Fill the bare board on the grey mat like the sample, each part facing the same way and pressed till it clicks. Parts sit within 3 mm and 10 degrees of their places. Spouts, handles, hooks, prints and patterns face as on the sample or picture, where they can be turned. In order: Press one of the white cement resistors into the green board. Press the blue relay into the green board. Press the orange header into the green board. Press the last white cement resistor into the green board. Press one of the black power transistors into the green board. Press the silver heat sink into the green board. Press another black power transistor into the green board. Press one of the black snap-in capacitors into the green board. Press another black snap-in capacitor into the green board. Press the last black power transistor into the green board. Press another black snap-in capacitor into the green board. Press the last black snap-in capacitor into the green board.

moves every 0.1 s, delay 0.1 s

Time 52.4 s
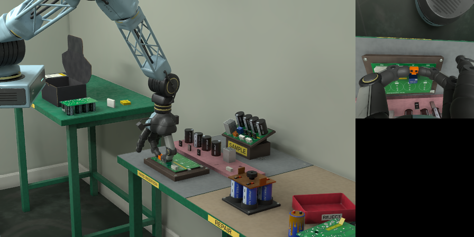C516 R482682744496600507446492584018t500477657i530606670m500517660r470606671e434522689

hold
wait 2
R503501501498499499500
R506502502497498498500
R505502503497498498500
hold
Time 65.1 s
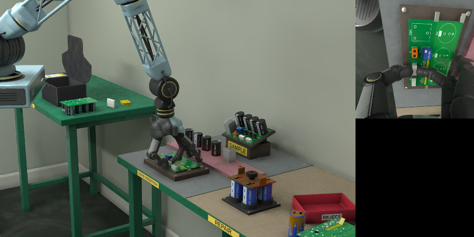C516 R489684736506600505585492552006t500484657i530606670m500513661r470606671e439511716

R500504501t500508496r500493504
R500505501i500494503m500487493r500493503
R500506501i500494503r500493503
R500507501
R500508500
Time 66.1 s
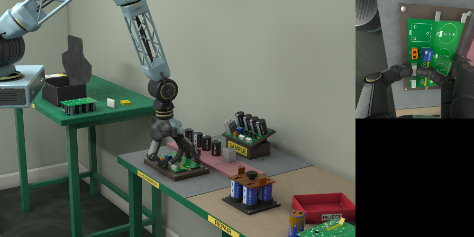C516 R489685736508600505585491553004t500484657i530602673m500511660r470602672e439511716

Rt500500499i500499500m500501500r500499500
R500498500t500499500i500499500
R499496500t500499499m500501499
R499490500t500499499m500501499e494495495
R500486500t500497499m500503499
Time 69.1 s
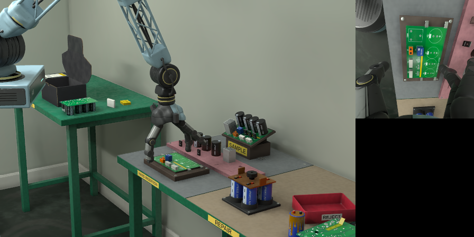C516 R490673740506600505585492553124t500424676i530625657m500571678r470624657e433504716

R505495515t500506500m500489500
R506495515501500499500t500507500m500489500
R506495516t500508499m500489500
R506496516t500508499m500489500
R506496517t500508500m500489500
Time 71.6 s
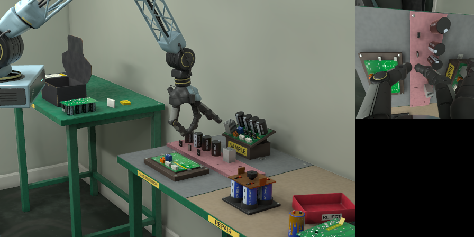C516 R506667782510599507584488553000t500484673i530623658m500506673r470624658e440506740

R504507511m500512505
R503512508
R502514504t500499501
R500514501
R499512499
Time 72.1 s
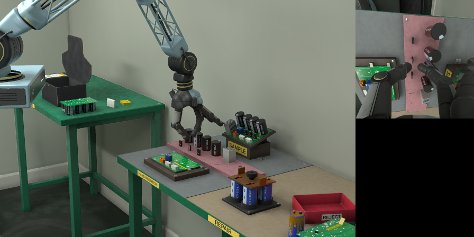C516 R507673786510599507584488553014t500480676i530625657m500517678r470624657e444510744

R499511499
R500508500
R500506500
R500503500
R500502500
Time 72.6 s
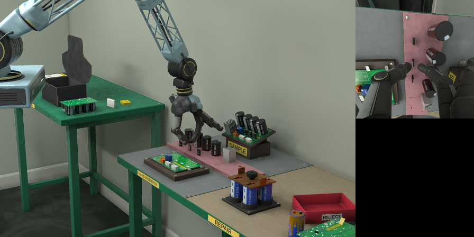C516 R507677785510599507584487553014t500480676i530625657m500517678r470624658e446513745

hold
hold
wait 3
R500503499t500501500
R500506498
R500509498500499500500
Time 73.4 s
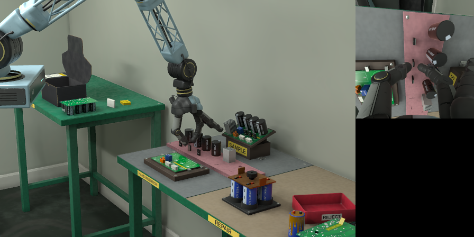C516 R507678785510599507584487553014t500480676i530625657m500517678r470624658e446513746

R500508498
R500507498500499499500
R500506499
hold
hold
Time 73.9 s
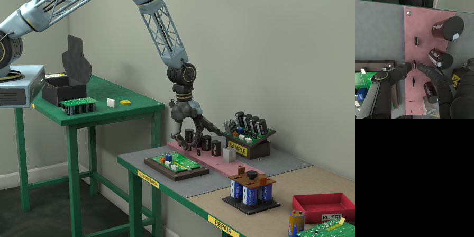C516 R507681784511599507583487554013t500481676i530625657m500517678r470624658e448515746

R500500500
Rt500504500m500496500
Rt500505500m500495500
Rt500505500m500495500
Rt500505500m500495500
Rt500505500m500495500
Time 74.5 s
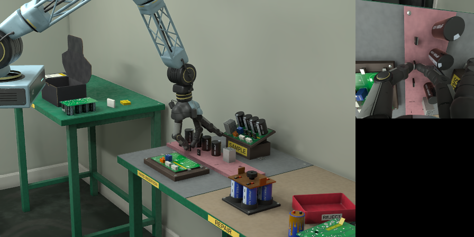C516 R507682785511599507583487554004t500486676i530625657m500513678r470624658e448516746

Rt500501499m500498499r500500499
Rt500503498i500497503m500494497r500498501
Ri500494505r500496503
Rt500504499i500493506m500494498r500497503
Ri500494505r500499501
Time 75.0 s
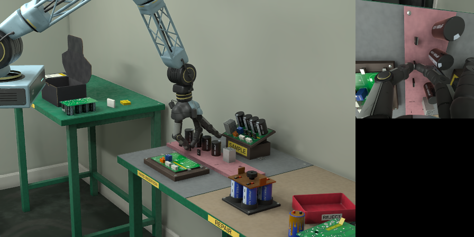C516 R507682785511599507583487554002t500487676i530620661m500511678r470616664e448516746

Ri500494505
Rr500499501
Ri500498501
R500498500
R500496500
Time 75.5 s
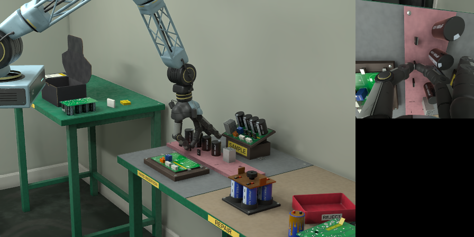C516 R507681785511599507583487554002t500487676i530611668m500512678r470616665e448515746

R500493500
R500491500
R500489500501501500500
R499487499501502500500
R499486495500506501500
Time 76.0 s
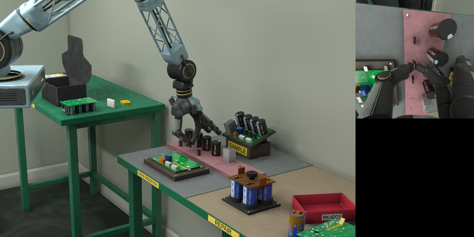C516 R507677785512599508584486553002t500487676i530609669m500512678r470616665e445512745

R499487491500513501500
R499490488500519500500
R498491486500524500500
R498493484500527500500
R498495482500529500500
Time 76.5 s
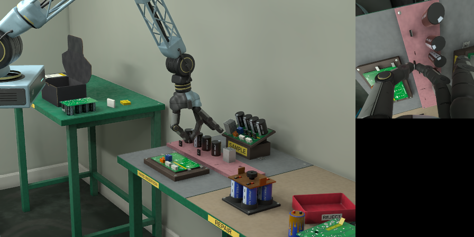C516 R507671778513599504597487520002t500487676i530609669m500512678r470616665e441506749

R498496482500529500500
R498496482500530500500e494494515
R498496482499530500500e495495515
R498497482499530500500
R498498482500529500500
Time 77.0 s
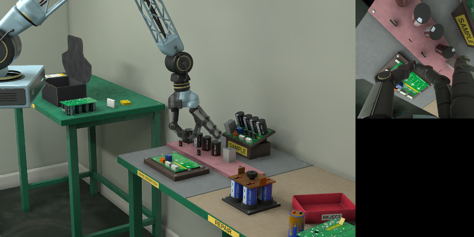C516 R505670768512599497593488467002t500487676i530609669m500512678r470616665e438503757

R498499482500529500500
R497499481500530500500
R497499482499530500500
R498499482499530500500
R498500482500529500500
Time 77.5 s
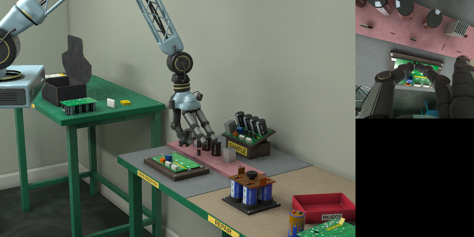C516 R504669760509599492567488426002t500487676i530609669m500512678r470616665e437503762

R498500481500529500500
R498500481500529500500
R499500482500530500500
R498500482500530500500
R498500482499529500500
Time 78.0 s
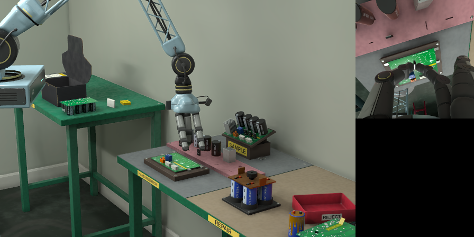C516 R503670749502599489513489401002t500487676i530609669m500512678r470616665e438505767

R498501482499529500500
R498502482500529500500e505506500
R498502481500530500500
R498501480500530500500
R498502482500529500500
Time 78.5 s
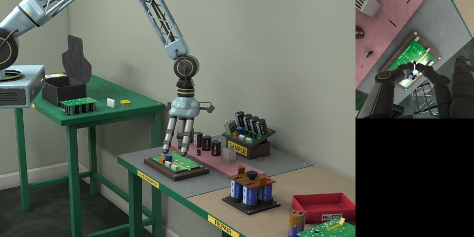C516 R502671739496599490460489409002t500487676i530609669m500512678r470616665e440508768

R498503482500528500500
R498503482500526501500
R499503485500523500500
R499504488500520500500
R498505490500516500500
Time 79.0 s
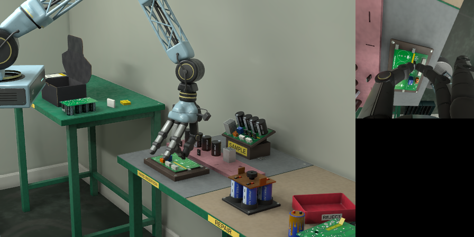C516 R501672732492599493426489433002t500487676i530609670m500512678r470616665e443511768

R499507492500511500500
R500506495500507500500
R500505498
R500503500
hold
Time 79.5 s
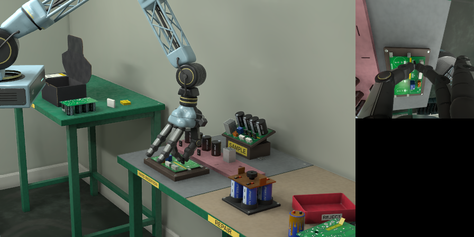C516 R501675729490599494417488445002t500487676i530609670m500512678r470616665e446515767

hold
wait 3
R498502502501501500500
R497505504502501500500
R497506503
R499504501
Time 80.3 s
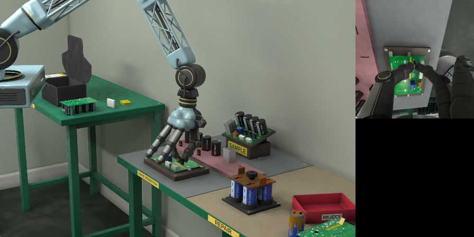C516 R500677730490599496417489446002t500487676i530609670m500512678r470616665e446515766

R499502500
R500502500
R500503499
R500503500
hold
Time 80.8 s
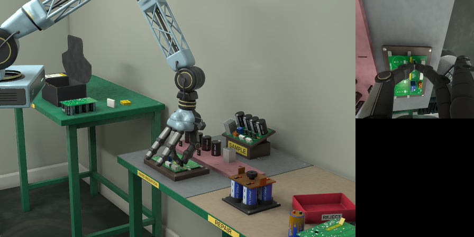C516 R500678730490599496417489446001t500487676i530609670m500512678r470616665e447516766

hold
hold
Rt500507497i500507495m500488495
Rt500512494i500505496m500481491r500498501
R500502500t500515493i500502498m500476488r500496503
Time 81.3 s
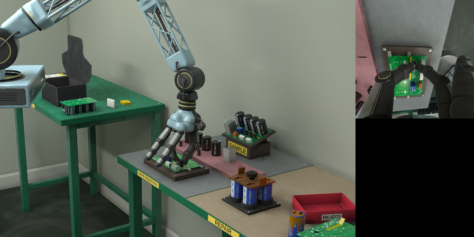C516 R500678730490599496417489446000t500487676i530611668m500511678r470616665e447516766

R500503500i500499501r500495504
R500504500i500499500r500493505
R500505499r500496503
R500506499i500501499r500498501
R500506500
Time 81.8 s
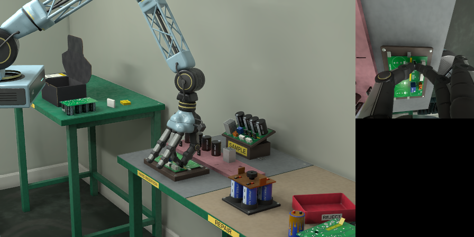C516 R500679730490599496417489446000t500488675i530604673m500511678r470607671e447517766

hold
Rm500477489r500497502
Rr500495503
hold
Rt500517492m500472486r500499500
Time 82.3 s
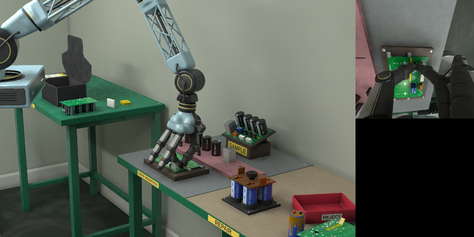C516 R500680730490599496417489446000t500488675i530604673m500511678r470603673e448517766

R500501499t500526486i500505496m500460475r500499500
R500500499t500521489i500504497m500467481
R500499500t500507497i500502499m500488495
R500498500t500499500i500501499m500501500
R500497500t500499500
R500495500t500499500m500501500
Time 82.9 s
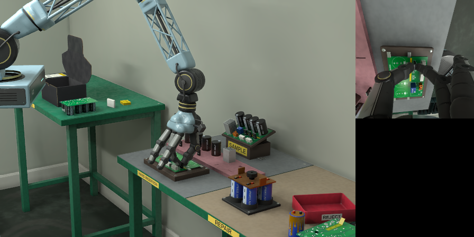C516 R500679730490599496417489446003t500487676i530603673m500513678r470603673e447517766

R500491500500499500500
R502487501500497500500t500497500i500503498m500502500r500503499
R507484504498493498500t500496500m500504500
R512485508497488496500t500498500i500511493m500501500r500511493
R516488513496482495500t500496500i500514490m500503500r500514490
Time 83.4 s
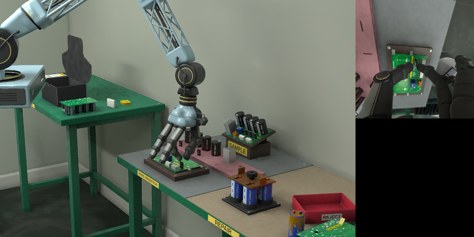C516 R502673732493600493422490438009t500484676i530608670m500515678r470607671e444512768

R520490514495477493500t500493500i500513490m500506500r500514490
R522493515495475492500t500490500i500506495m500509500r500509493
R523494517495474491500t500488500i500505496m500511500r500505495
R523496516496473490500t500488500i500505496m500512500r500505496
R523497516498473489500t500490500i500505496m500510500r500505496
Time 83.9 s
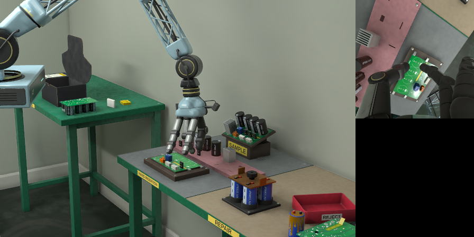C516 R513670739510598486452493413029t500473676i530618663m500525678r470620661e441509772

R522498514499473489500i500505495
R523499514500474490500i500504496
R522500514501474490500i500504496
R522501513502475490500i500503497
R519502510503477491500
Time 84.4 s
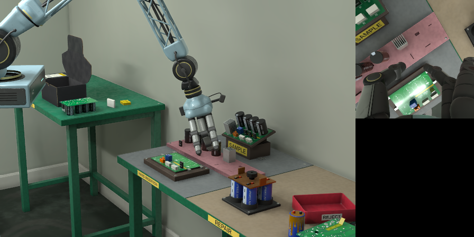C516 R527669747535594497501496400045t500465676i530620661m500533678r470625657e441506755

R518502510504479493500
R517503509504481493500i500503497
R516503508504482493500i500503497
R515504508505482494500i500503497
R515504508505483495500i500503497
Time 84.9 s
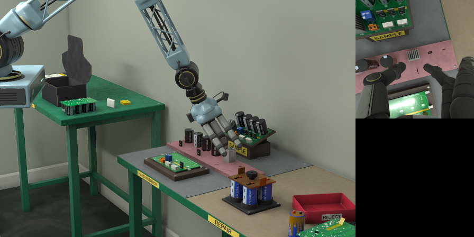C516 R536669753544588515536498407045t500465676i530617663m500533678r470625657e443512727

R514505507505484495500
R512507506504487496500
R508509504504491497500
R505508502503494498500i500506495
R501506501
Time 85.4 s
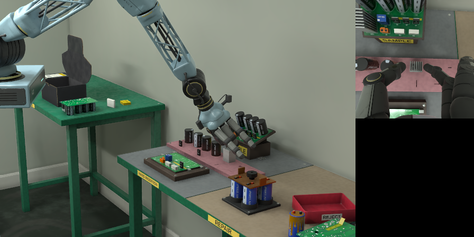C516 R542672756545584529554500416045t500465676i530616664m500533678r470625657e444524707

R500503500
Ri500505496
Ri500505496
Ri500505496
Ri500504496
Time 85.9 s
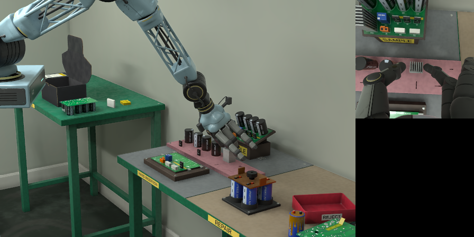C516 R542673756545584530555500416045t500465676i530622659m500533678r470625657e444525705

hold
R500500500i500503497
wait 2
R501502499t500501500i500503497m500497500
R501504498t500505499i500501499m500491498r500497503
R501506498500500499500t500502500i500503498m500497499r500499500
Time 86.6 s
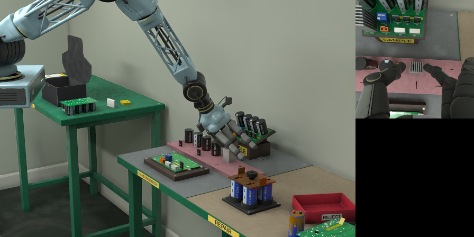C516 R542674756545584530555500416043t500465676i530622660m500532678r470625657e445526705

R501506498t500500501i500505496m500501500
R501505499t500499501i500503497m500504501r500501498
R501504499t500499500r500503497
Ri500501499r500503497
R499501500
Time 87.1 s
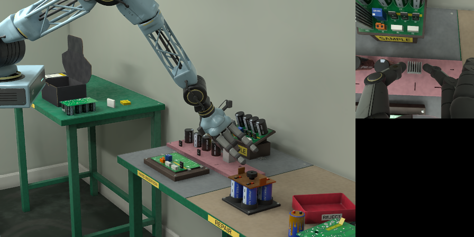C516 R543676755546584530555500416042t500466676i530622660m500532678r470619662e446528704

Rt500502500i500503497m500498500r500505495
Rt500505500m500495500
Rm500495500
Rt500505500m500495500
Rt500505500m500495500
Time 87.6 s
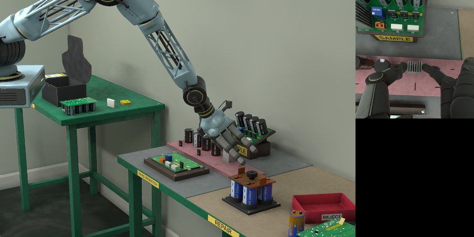C516 R542676755546584530555500416034t500471676i530621660m500527678r470619662e446528704

Rt500502499i500503497m500496499
Rt500507498i500501499m500489496r500503497
Rt500511496i500497503m500481493r500499501
Rt500513496i500493505m500480493r500496503
Rt500514496i500492506m500480493r500494504
Ri500492506r500494504
Ri500492505r500492505
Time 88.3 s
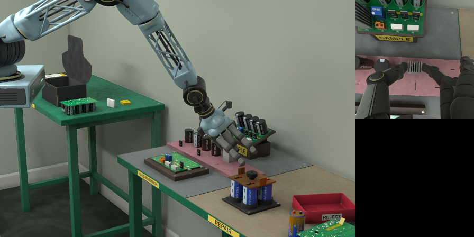C516 R542676755546584530555500416030t500472676i530612667m500525678r470612667e446528704

Ri500493504r500492505
Rr500492505
Ri500494503r500493504
R500498500i500493504r500495503
R500496500
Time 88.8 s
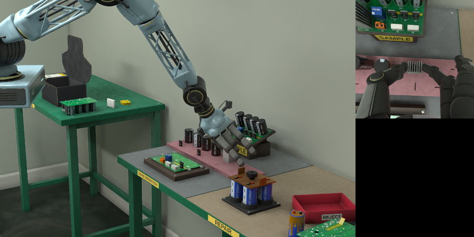C516 R543676755546584530555500416030t500472676i530602673m500525678r470601674e446528704

R500493500i500495503r500497501
R500490500
R498489500500501500500
R494490500500504500500r500497501
R489491500500508500500
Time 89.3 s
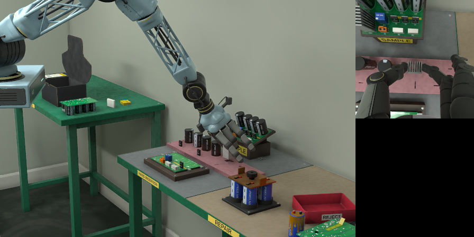C516 R542672755546584529554500416030t500472676i530597676m500525678r470598675e444525705

R482492501500512500500
R476490501500516500500
R470489501500521500500
R467488501499524500500
R466489501499525500500e489470559
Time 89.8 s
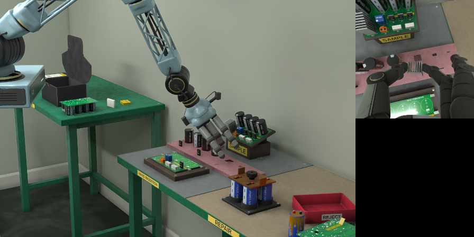C516 R530668755553583516528501404030t500472676i530597676m500526678r470596676e441512720

R466490501499525500500e487474555
R465491499500525500500e487478557
R465491501500525500500e485480560
R465491502499525501500e484484559
R466492501499525501500e483487558
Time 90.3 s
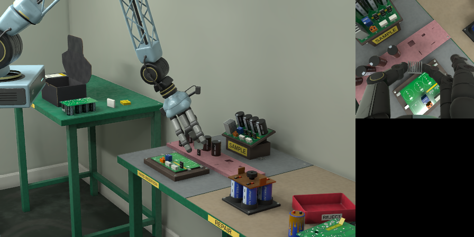C516 R512664755554584493484502401030t500472676i530597676m500526678r470595676e435499747

R466493502499525500500e483490556
R466495502499526500500
R466496502499525501500
R467497502500524501500
R468500502500524501500
